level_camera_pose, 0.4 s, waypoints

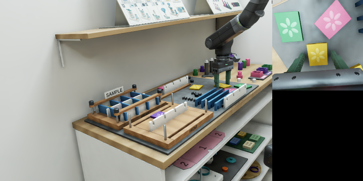R 417 389 1214, 0 100 0, -86 0 -52, 72. Base. Camera 414, -3 30 95, 100 9 0
R604597554500600500414500448072 B500500500

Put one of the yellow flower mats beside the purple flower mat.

R604597554500600500414500448048
